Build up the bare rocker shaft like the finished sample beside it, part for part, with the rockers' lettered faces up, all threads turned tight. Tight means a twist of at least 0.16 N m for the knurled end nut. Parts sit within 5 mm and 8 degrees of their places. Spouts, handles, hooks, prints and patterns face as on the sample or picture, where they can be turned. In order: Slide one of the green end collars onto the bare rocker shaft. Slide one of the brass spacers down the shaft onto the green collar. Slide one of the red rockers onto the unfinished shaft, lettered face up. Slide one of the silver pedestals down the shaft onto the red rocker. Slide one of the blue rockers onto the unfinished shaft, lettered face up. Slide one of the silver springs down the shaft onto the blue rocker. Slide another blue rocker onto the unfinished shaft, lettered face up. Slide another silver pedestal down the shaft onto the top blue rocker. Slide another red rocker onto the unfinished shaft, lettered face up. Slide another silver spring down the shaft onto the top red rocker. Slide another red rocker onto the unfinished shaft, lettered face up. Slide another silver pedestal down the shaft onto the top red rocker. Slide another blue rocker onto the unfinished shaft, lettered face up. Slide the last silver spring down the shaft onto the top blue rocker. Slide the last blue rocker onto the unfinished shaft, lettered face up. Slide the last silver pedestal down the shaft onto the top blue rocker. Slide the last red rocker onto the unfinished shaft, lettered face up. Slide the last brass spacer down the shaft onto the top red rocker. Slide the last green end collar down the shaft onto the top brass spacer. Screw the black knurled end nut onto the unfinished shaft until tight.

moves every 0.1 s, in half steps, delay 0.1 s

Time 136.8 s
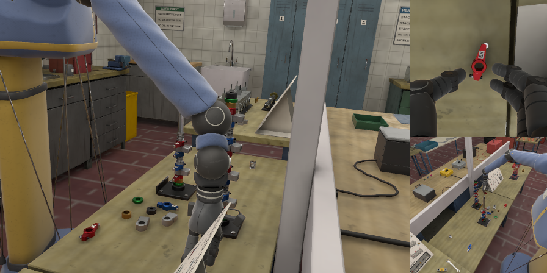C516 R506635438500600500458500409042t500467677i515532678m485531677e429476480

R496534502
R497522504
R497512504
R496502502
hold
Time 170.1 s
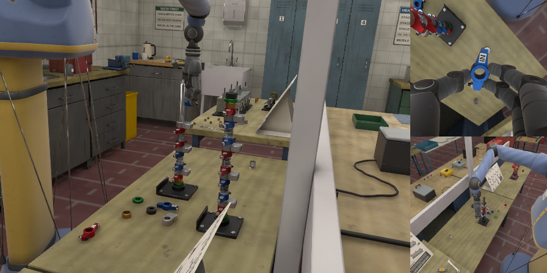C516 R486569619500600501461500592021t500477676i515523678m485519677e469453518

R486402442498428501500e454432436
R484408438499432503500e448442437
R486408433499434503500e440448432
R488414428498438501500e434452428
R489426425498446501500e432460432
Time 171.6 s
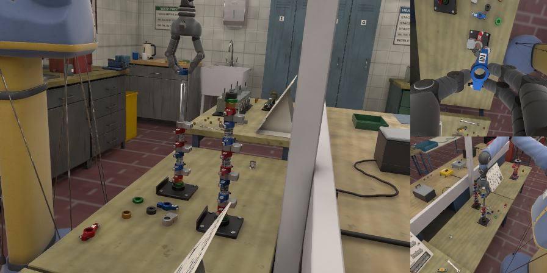C516 R480533584500600500402500518021t500477676i515523678m485519677e440421488

R499504471
R499506485
R498508496
R498512501
R497518504
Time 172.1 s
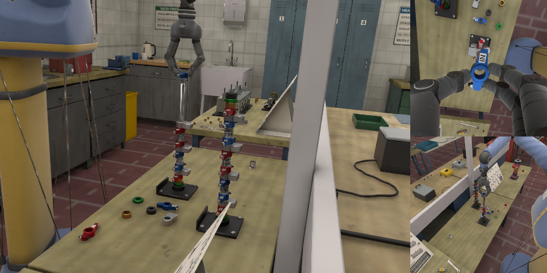C516 R481536577500600500401500517021t500477676i515523678m485519677e435421485

R496522502
R496524502
R496526502
R499532503
R499538503502500499500e499522494
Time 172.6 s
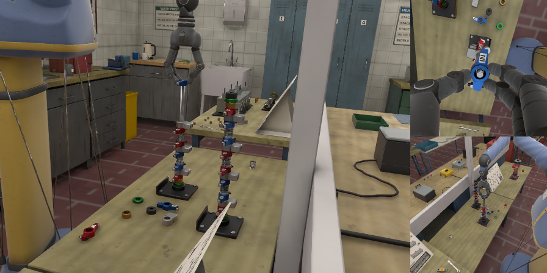C516 R481543577500600500401500517021t500478676i515524678m485519677e437424485

R498538501512500501500e476532474
R499534498523500502500e446544451
R497534495533500503500e422554434
R497532495538500503500e416552437
R499532494540500504500
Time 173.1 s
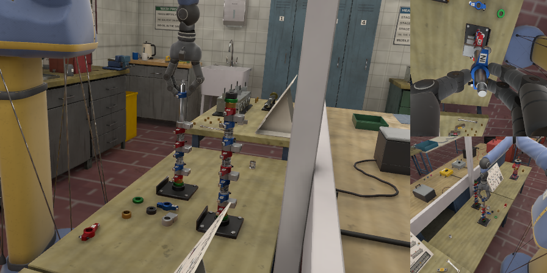C516 R481552576497599514402495517021t500478676i515524678m485519677e429433477

R500532496540500504500
R499534498535500502500
R499534498528500502500
R498536501516500501500t500507498i500489497m500498499
R497538504
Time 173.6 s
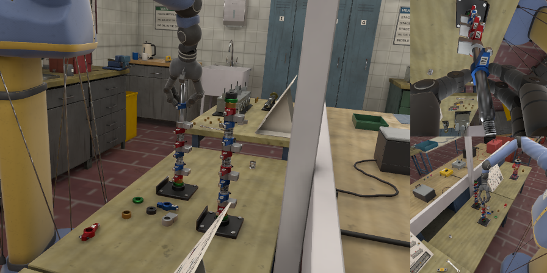C516 R481563575493589545402486513019t500478676i515524678m485516676e413445467

R499540503502502499500
R497542504
R496530502e505508502
R498514501
R499502503
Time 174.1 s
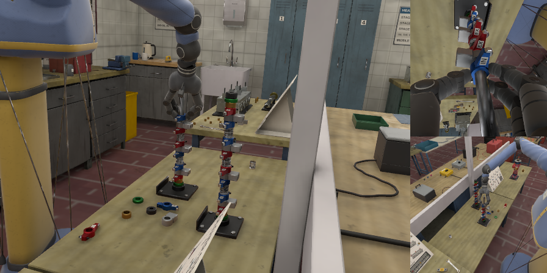C516 R481573575494588547402486514019t500478676i515524678m485516676e414449468

hold
hold
hold
Rt500503499i500494498
Rt500499500i500499500
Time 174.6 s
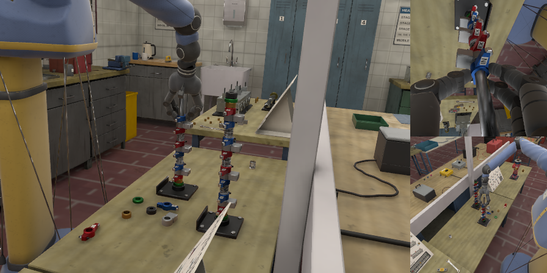C516 R481573575494588547402486514019t500478676i515524678m485516676e415449468

Rt500498500i500501500m500502500
Rt500497500i500503500m500503500
R496498502t500497500i500504500m500505500
Rt500493500i500507500m500510501
Rt500491500i500507500m500513502
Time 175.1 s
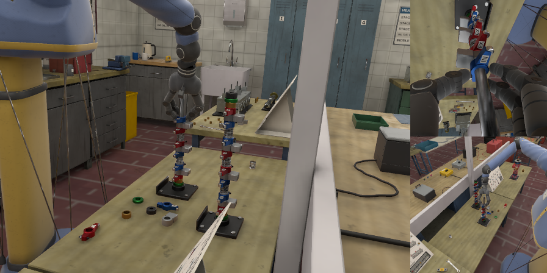C516 R481573576494588547402486514026t500475676i515527679m485518676e415449468

Rm500512502
Ri500502499
Rt500498500
Rm500502500
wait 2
R497474499
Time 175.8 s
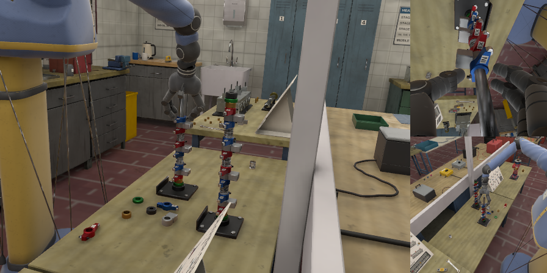C516 R481573576494588547402486514046t500465677i515534678m485533678e415449468

R498448501
R497422520
R499408546
R517424577e549470529
R538454597498498501500t500504500i500496500m500496500
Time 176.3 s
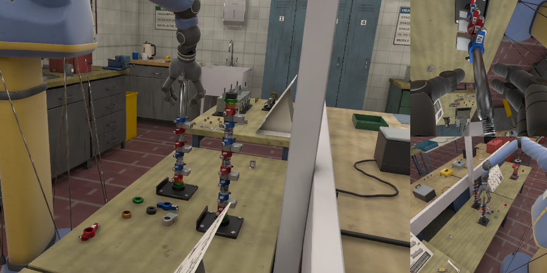C516 R481562578494588547402486514046t500465677i515534678m485533678e413445467

R561498602494498501500t500502500i500499500m500498500
R574532593490500498500t500506498i500496499m500496499
R577554582487500497500t500501500i500499500m500499500e616510591
R577564571485500497500t500504500i500497500m500497500e610516597
R576570565485500497500t500500501i500499501m500499501e602522599
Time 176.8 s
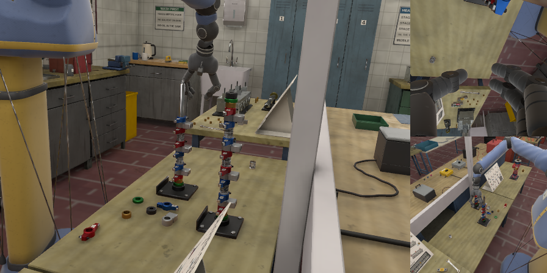C516 R497560603494591541402487514038t500470676i515531677m485530677e442443486

R577576562482502496500t500502500i500498500m500498500e598528605
R576578558481502494500t500499500i500499500m500501500e589528609
R576582558481500494500m500501500
R577584555479500495500m500501500
R576582553479500495500
